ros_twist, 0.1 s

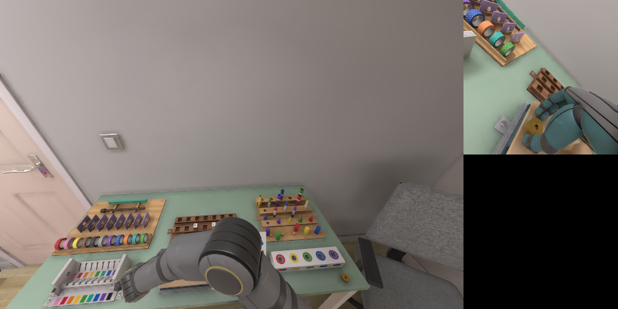R 314 372 62, 0 0 -100, 99 -12 0, 34, tips 13 16 104, 18 63 105, 4 63 105. Base. Camera 28 152 723, 84 -8 -53, -9 -100 0

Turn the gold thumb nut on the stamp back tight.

twist: {linear: {x: 0.002, y: 0.008, z: 0.003}, angular: {x: 0.00, y: -0.01, z: 2.09}}
gripper: {position: 0.034}
thumb: {thumb_x: 0.000, thumb_y: 0.000, thumb_z: 0.000}
index: {index_x: 0.000, index_y: 0.000, index_z: 0.000}
middle: {middle_x: 0.000, middle_y: 0.000, middle_z: 0.000}
cmd_vel: {linear: {x: 0.000, y: 0.000}, angular: {z: 0.00}}
